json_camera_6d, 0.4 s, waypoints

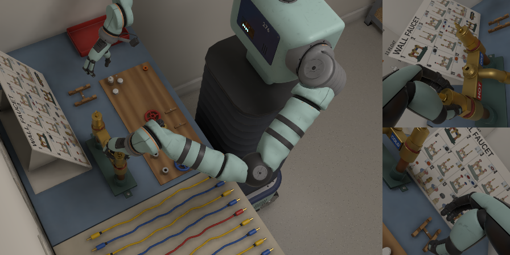R -300 -192 1614, -10 51 85, -76 52 -40, 45, tips 12 10 104, 21 68 105, 5 68 105. L -206 83 1425, -9 52 85, 97 24 -5, 23, tips 15 -21 104, 20 -57 105, 5 -58 105. Base. Camera 1458, 9 -51 -86
{"right": {"position": [-0.300, -0.192, 1.614], "rotation": [0.648, 0.682, -0.339, -0.755, 0.520, -0.399], "gripper": 0.045, "thumb": [0.012, 0.010, 0.104], "index": [0.021, 0.068, 0.105], "middle": [0.005, 0.068, 0.105]}, "left": {"position": [-0.206, 0.083, 1.425], "rotation": [0.228, -0.821, 0.523, 0.970, 0.239, -0.048], "gripper": 0.023, "thumb": [0.015, -0.021, 0.104], "index": [0.020, -0.057, 0.105], "middle": [0.005, -0.058, 0.105]}, "base": [0.000, 0.000, 0.000]}

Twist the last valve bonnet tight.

{"right": {"position": [-0.301, -0.192, 1.614], "rotation": [0.655, 0.678, -0.335, -0.750, 0.526, -0.402], "gripper": 0.045, "thumb": [0.012, 0.009, 0.104], "index": [0.020, 0.068, 0.105], "middle": [0.005, 0.068, 0.105]}, "left": {"position": [-0.207, 0.085, 1.424], "rotation": [0.900, -0.322, 0.294, 0.426, 0.793, -0.435], "gripper": 0.010, "thumb": [0.015, -0.022, 0.104], "index": [0.020, -0.056, 0.105], "middle": [0.005, -0.057, 0.105]}, "base": [0.000, 0.000, 0.000]}
